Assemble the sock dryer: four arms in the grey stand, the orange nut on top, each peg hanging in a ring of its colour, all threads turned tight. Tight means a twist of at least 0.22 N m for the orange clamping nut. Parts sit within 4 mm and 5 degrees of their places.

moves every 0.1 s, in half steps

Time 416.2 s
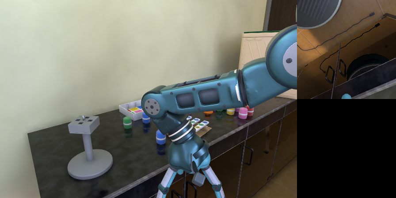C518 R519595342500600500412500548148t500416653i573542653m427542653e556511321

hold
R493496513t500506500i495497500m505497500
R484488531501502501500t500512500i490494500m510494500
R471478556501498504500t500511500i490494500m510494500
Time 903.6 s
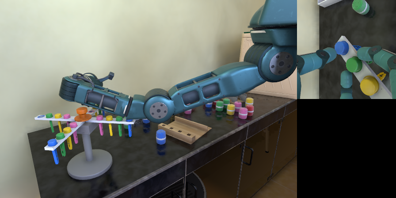C518 R444565440505570571495571430036t500474653i523513653m477513653e504553386

R503460503
R519450518500502500500
R535450539500506500500
R558466564500508500500
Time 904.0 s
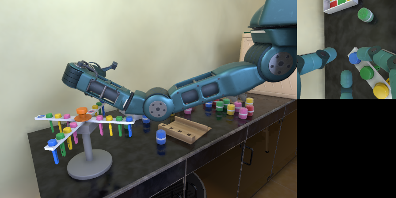C518 R449555445506570571493571430035t500474653i523513653m478513653e504553388

R576484585497510500500
R585504593497510500500
R587514595500508500500
R585522593500508500500
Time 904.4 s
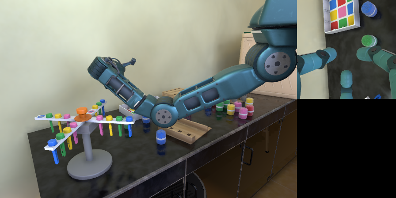C518 R467556464510571569489570429035t500474653i523513653m478513653e510564399

R584526592499508499500
R582526590497506500500
R584528592497506500500
R585528590
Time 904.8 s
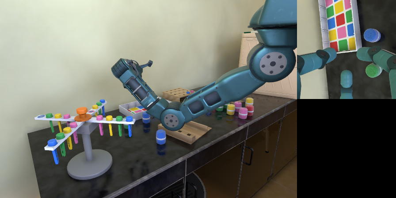C518 R485562483513573567485568428035t500474653i523513653m478513653e520573411

R585528590499504499500
R582528590497504500500
R582528590
R584528592499502501500
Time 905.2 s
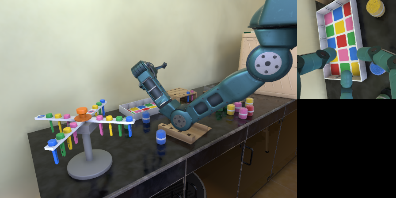C518 R503568502515574565484567428035t500474653i523513653m478513653e531580421

R585526590497502500500
R585526590497502500500
R584528592499502501500
R582528590499502501500
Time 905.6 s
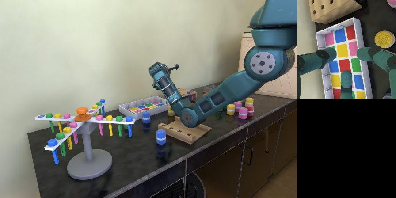C518 R521574521515576563482565426035t500474653i523513653m478513653e542582431

R584528589497502500500
R584526589
R584528592499500501500
R584528592499502501500
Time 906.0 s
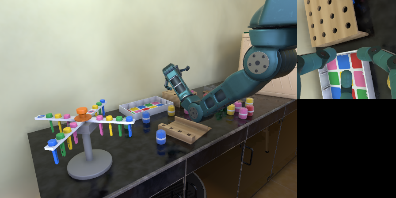C518 R540580539515577562481563425035t500474653i522513653m478513653e553581439

R582526590
R576524582500502500500
R566520572500502500500
R553516557500502500500
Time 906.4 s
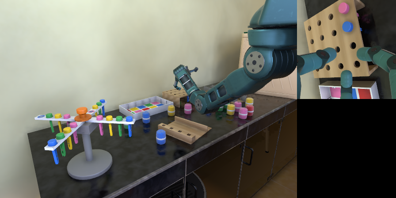C518 R556585555517578560480563425035t500474653i522513653m478513653e562576448

R539512543500502500500
R526508531
R519506521
R513504515500502500500
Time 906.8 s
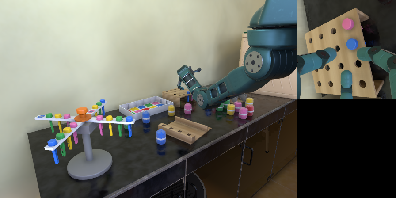C518 R561587561517578560479563425035t500474653i522513653m478513653e565572452

R510502510
R506502506
hold
hold
hold
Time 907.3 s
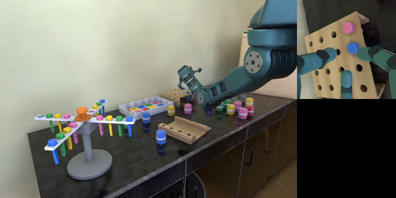C518 R562587563517578560478562425035t500474653i522513653m478513653e565571453

R504510513
R509520525
R513522532
R513522529
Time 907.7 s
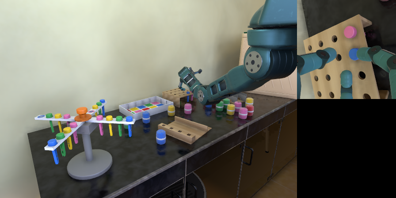C518 R564591567518578560478562425035t500474653i522513653m478513653e566568456

R509522520
R503526508
R500522500
R499516499
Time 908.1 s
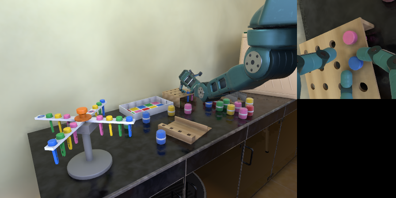C518 R565596569517578560478562425035t500474653i522513653m478513653e567566457

R500510500
hold
R500506500500500500500
Rt500503500i498499500m503499500
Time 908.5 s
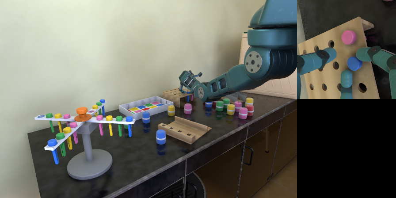C518 R565596569517578560478563425034t500474653i522513652m478513653e567566457

Rt500509500i493496500m507496500
Rt500505500i497498500m503498500
Rt500505498i494497498m506496498
Rt500504497i493496496m507496496
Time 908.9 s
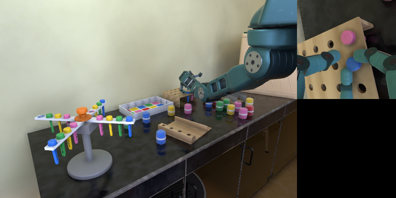C518 R565596569517578560478563425023t500481652i518510652m483510652e567566457

Rt500506497i491495496m509495496
Rt500505498i490494496m509495496
Rt500504499i490494496m510494496
Rt500503499i489494495m511494495
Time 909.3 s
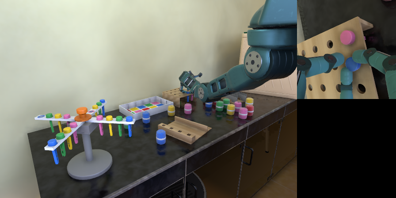C518 R565597569517578560478563425016t500488649i516509652m484509652e567566457

Rt500503499i488493494m512493494
Rt500503498i487492493m513492493
Rt500503499i486492493m514492493
Rt500503499i485491492m515491492
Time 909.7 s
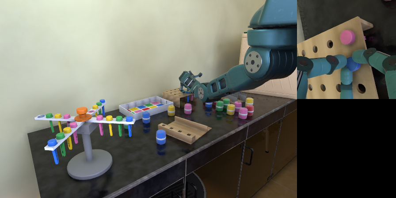C518 R565597569517578560478563425013t500492648i516509652m485509652e567566457

hold
hold
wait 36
R500498500
R500494500
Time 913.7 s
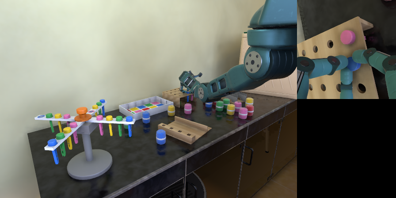C518 R565596569517578560478563425012t500493647i516509652m485509652e567566457

R500490500
R500488500
R500490500
R500490500
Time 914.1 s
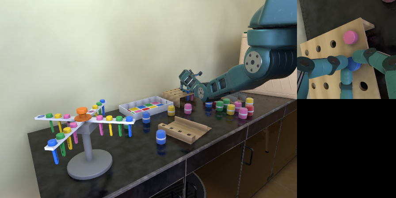C518 R565594569517578560478563425012t500493647i516509652m485509652e567566457

R500490500
R500488500
R500478500
R500464500
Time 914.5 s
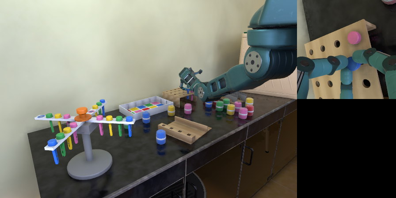C518 R565590569517578560478563425012t500493647i516509652m485509652e567565458

R500454500
R501452499
R501468499
R500488500
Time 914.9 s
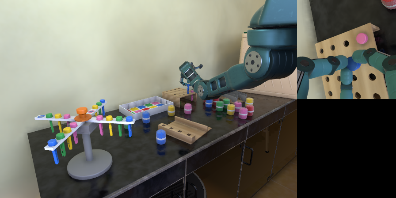C518 R565583569517578560478563425012t500493647i516509652m485509652e566564459

hold
hold
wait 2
R500480500
R497458497
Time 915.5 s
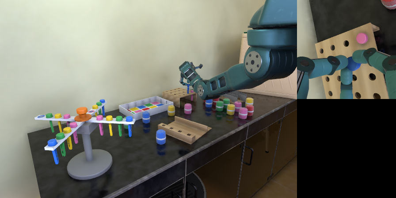C518 R565582569517578560478563425012t500493647i516509652m485509652e566563459

R481442485500496500500
R463442467500492500500
R437448445500488500500
R414458428500484500500
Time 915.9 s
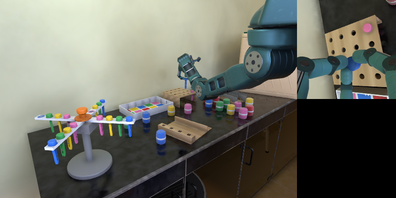C518 R558570563514578561482563424012t500493647i516509652m485509652e563565457

R402468420500480500500
R402474417500478500500
R402476417499478499500
R402474417499478499500
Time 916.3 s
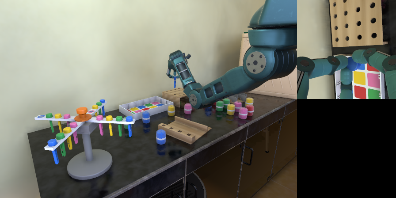C518 R537564546505577563494563423012t500493647i516509652m485509652e554571449

R402474417499478501500
R401476415499476501500
R402476417500476500500
R404476415500476500500
